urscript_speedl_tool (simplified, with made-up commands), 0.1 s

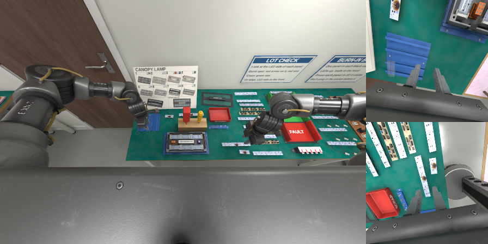R 350 641 241, 0 100 0, 1 0 -100, 27. L -228 695 357, 0 100 0, 2 0 -100, 34. Base. Camera 783, 0 88 48, 100 0 0

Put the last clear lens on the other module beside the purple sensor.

right: speedl(in_tool([0.000, 0.000, 0.000, 0.00, 0.00, 0.00]), a=5)
right: rq_move(192)
left: speedl(in_tool([-0.106, -0.201, -0.007, 0.00, 0.00, 0.00]), a=5)
left: rq_move(176)
set_base([0.000, 0.000, 0.00])
